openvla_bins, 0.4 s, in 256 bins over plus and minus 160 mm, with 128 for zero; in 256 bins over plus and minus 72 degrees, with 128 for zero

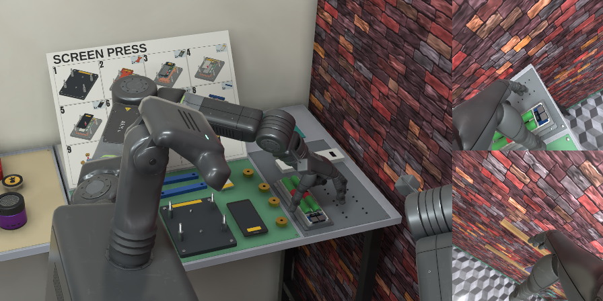R 367 220 1090, -2 84 55, 94 -17 29, 96, tips 15 -12 123, 21 106 124, 4 106 125, -13 107 122, -28 104 102. L 201 114 1596, -2 84 55, -94 17 -29, 96, tips 15 12 123, 24 -105 124, 6 -106 125, -10 -40 66, -22 -39 59. Base. Camera 1017, 1 -84 -55

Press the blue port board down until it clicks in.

128 128 128 128 128 128 255 128 128 128 128 128 128 128 128 128 128 128 128 128 128 128 139 127 129 128 128 128 193 128 118 129 128 136 128 128 137 128 128 128 128 128 128 128 128 128 128
